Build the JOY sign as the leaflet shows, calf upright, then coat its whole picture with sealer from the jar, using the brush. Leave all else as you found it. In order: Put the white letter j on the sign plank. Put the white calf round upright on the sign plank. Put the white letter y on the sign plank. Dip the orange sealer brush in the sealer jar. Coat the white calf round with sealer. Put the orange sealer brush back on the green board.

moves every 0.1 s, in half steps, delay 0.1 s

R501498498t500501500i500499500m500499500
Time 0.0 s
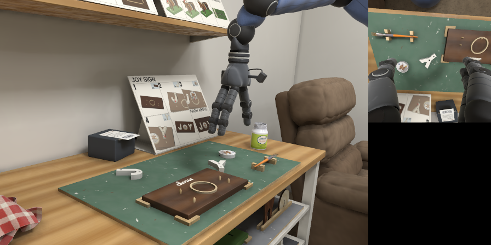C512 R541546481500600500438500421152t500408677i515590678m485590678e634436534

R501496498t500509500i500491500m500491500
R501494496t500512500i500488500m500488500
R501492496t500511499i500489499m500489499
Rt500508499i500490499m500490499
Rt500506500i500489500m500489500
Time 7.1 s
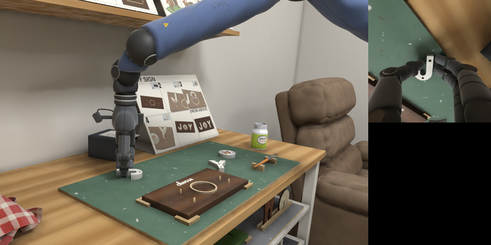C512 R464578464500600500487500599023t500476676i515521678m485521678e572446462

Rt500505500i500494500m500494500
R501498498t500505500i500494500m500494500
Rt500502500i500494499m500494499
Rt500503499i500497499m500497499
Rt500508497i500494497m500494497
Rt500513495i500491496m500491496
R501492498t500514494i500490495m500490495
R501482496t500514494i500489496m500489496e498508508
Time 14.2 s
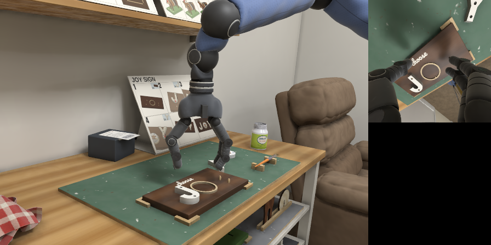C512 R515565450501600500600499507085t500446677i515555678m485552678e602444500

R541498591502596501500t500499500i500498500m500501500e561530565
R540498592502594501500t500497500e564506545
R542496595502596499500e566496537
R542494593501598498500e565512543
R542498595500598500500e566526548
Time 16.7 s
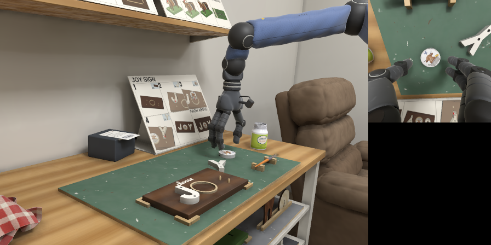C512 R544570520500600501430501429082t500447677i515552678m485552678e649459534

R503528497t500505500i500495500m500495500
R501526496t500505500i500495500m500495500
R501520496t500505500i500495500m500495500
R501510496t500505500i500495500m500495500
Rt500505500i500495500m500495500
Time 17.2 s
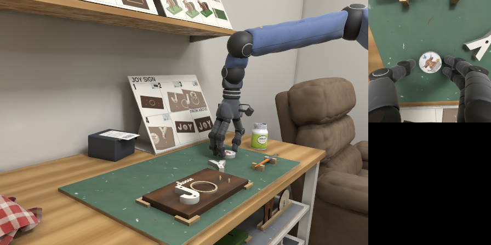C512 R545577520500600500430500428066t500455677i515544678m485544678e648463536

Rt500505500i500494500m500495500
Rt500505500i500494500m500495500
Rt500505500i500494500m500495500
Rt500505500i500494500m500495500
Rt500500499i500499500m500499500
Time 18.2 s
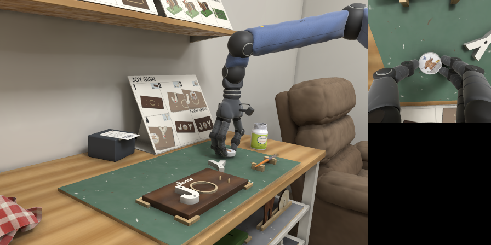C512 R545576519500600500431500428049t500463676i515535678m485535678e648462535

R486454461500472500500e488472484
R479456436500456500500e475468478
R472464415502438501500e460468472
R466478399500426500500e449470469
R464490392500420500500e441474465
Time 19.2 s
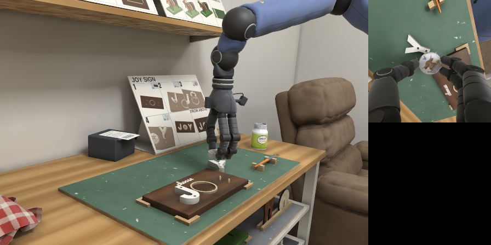C512 R529565473500600500544500410049t500464676i515535678m485535678e625445517

R463498388499418502500e436480447
R465500390498420501500e437484445
R468504401498426501500
R472508415499436502500
R479514436499452502500
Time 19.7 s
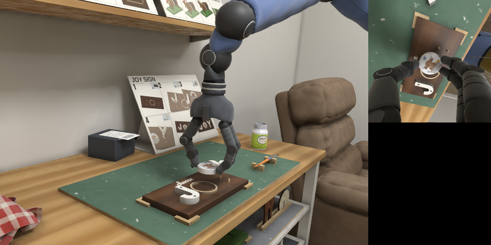C512 R520566443499600500594501466049t500464676i515535678m485535678e607439500

R487516457498470499500
R494514477498484499500
R496510491499494502500
hold
R501500498
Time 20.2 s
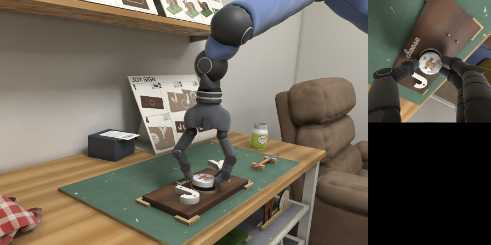C512 R517570435499600500599501487049t500464676i515535678m485535678e600440494

hold
R501498498
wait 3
R502498499
hold
R501498498
hold
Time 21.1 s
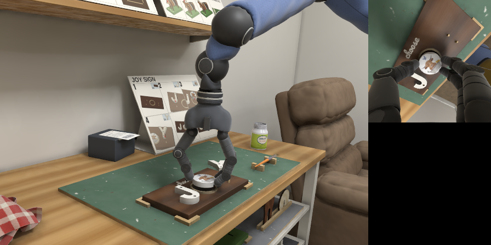C512 R517570435499600500599501486049t500464676i515535678m485535678e600440495

hold
R501504498496500501500
R500508500494500500500
R500508500491500502500
R501506498491500502500
R501502502
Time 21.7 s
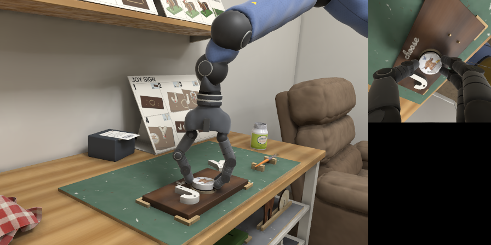C512 R517572436498600494599501486049t500464676i515535678m485535678e601443499

R501500502
R501500498506500500500e490490483
R501502496513500497500
R500502494513500497500
R500502494509500498500
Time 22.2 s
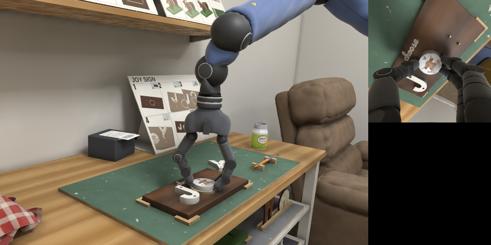C512 R517573436499600499599501486049t500464676i515535678m485535678e600442496

hold
R501500498502500501500
hold
hold
Rt500507499i500494499m500495499
Rt500499500i500499500m500499500
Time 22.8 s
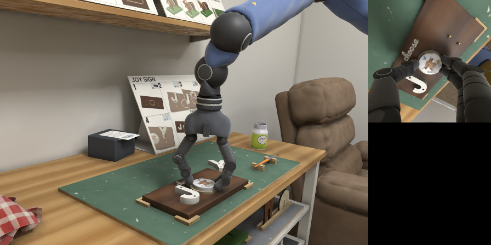C512 R517573436499600502599501486049t500464676i515535678m485535678e598440493

Rt500499500i500501500m500501500
Rt500498500i500503500m500503500
Rt500497500i500504500m500504500
Rt500493500i500508500m500508500
Rt500493500m500509500
Rm500507500
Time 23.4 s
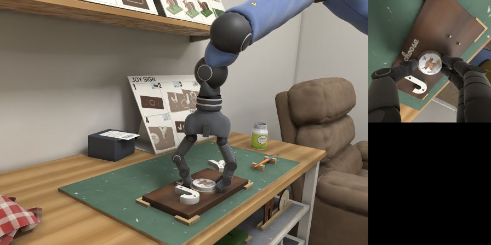C512 R517573436499600502599501486059t500459677i515540678m485540678e598440493

Rt500498500
Rm500500501
Rm500499500
hold
R499494498
R499488498m500499500
R502480499500504500500
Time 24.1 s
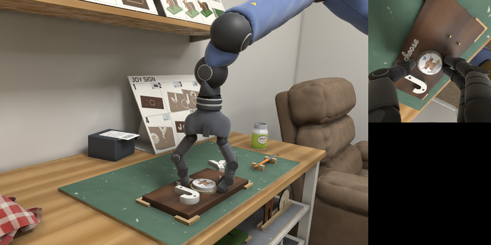C512 R517573436499600502599501486068t500454677i515545678m485545678e598440493

R503472503500510500500
R505470512500522500500
R508472523500542500500
R513480535500562500500e523508527
R516488546500580500500e525516536
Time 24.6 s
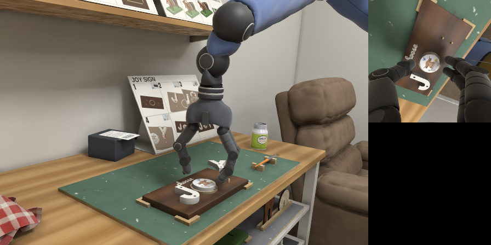C512 R519567439499600502595501468068t500454677i515545678m485545678e602439496

R517494549500590500500e527526543
R519498551501592498500e527530545
R520498554501592498500e527530543
R518498553502590501500e530528542
R519498551502590501500e530528540
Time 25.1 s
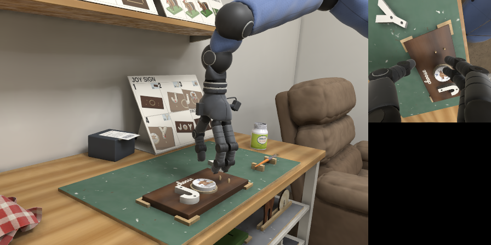C512 R523565454501600501539500408068t500454677i515545678m485545678e611445508

R519498549500592500500e531524536
R520498554501594498500e536498521
R520498554501594498500e536496519
R519500551502594501500e535518531
R520508554502592501500e533532536
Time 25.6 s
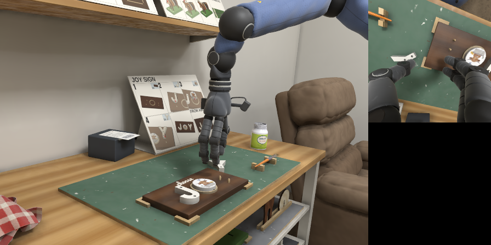C512 R528565469501600500452500412068t500454677i515545678m485545678e621447516

R519514551502588501500e531528532
R515516544502576501500e523502513
R512512530502558501500e517496505
R509506519500538500500e512504508
R506504510500520500500e506512510
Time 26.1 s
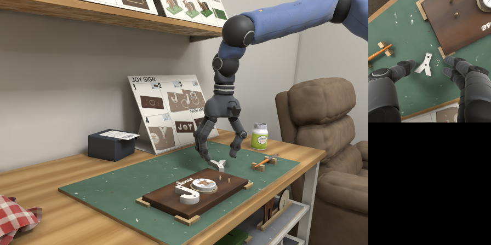C512 R533569482500600500404500470068t500454677i515545678m485545678e628451522

Re500508506
R501500498
hold
hold
Rt500508500i500491500m500492500
Rt500512500i500488500m500488500
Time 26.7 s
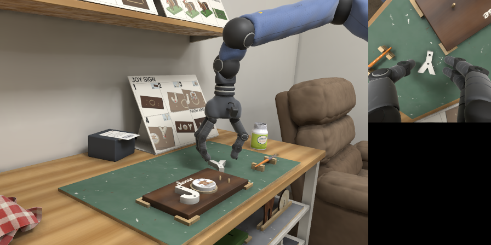C512 R533570484500600500402500479068t500454677i515545678m485545678e629452523

Rt500512500i500488500m500488500
Rt500512500i500487500m500488500
Rt500501500i500499500m500499500
Rt500505499i500496499m500497499
Rt500504500i500496500m500497500
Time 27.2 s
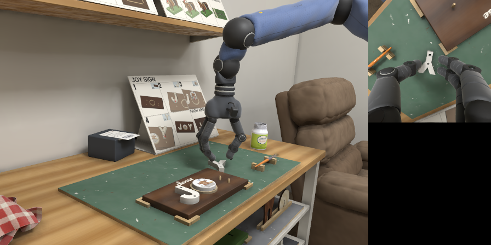C512 R533570484500600500402500479040t500468677i515530678m485531678e629451523

hold
Rt500504500i500496500m500496500
Rt500501500m500499500
Rt500506498i500495498m500495499
Rt500501500i500499500m500497500
R501498498t500503500i500498500m500498500
R501500498t500498501i500501501
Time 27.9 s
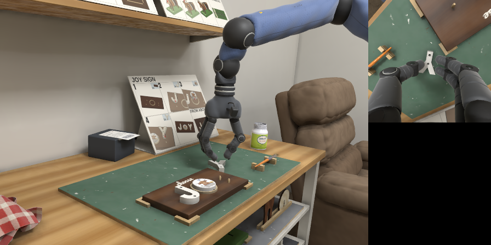C512 R533570484500600500402500479024t500477676i515523677m485524677e629451523

R501500496500502500500
R503500497i500501500
hold
R501500498
R501500496
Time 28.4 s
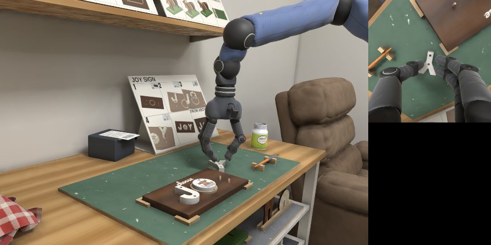C512 R534571484500600500402500480026t500475676i515524678m485524678e629452524

R501500496
R501500498
R501500498
R501500496
R501500496
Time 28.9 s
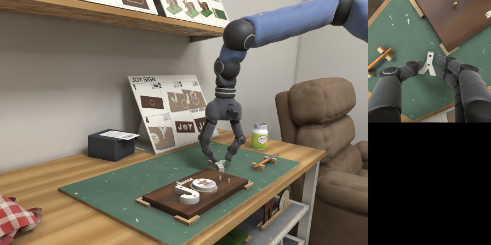C512 R534572484500600500402500480026t500475676i515524678m485524678e629452524

R501500496
R501502498
R501508498
R501518498
R501522496
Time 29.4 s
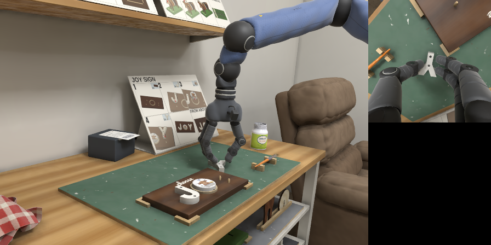C512 R534573484500600500402500480026t500475676i515524678m485524678e629453524

R501520496
R501512498
hold
hold
hold
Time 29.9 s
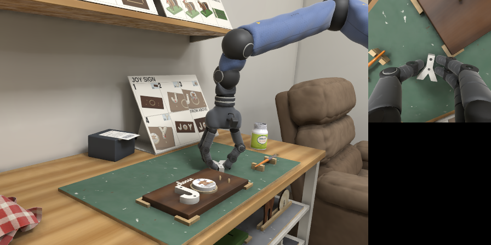C512 R534578484500600500402500480026t500475676i515524678m485524678e628456525

hold
Rt500504500i500496500m500497500
Rt500505500i500495500m500496500
hold
R501498496t500505500i500495500m500496500
Rt500505500i500495500m500496500
Rt500499500i500499500m500496500
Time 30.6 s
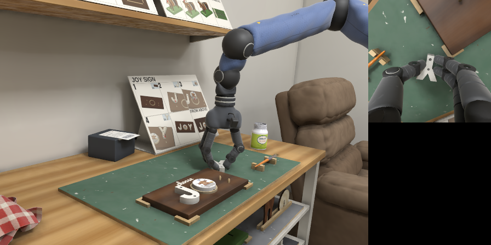C512 R534578484500600500402500480016t500481677i515519678m485520678e628456525

Rt500504498i500497499m500498499
R501498498t500509496i500493497m500494498
Rt500514494i500490496m500492496
Rt500513495
Rm500491497
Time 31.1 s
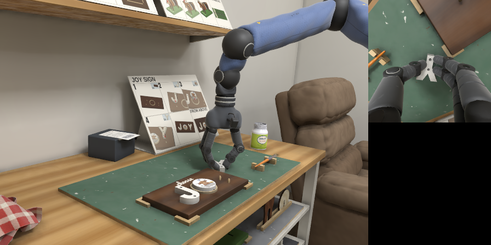C512 R534578484500600500402500480013t500482676i515517678m485518677e628456525

hold
hold
R501492498
R501484496
R500472492502496501500e504484493
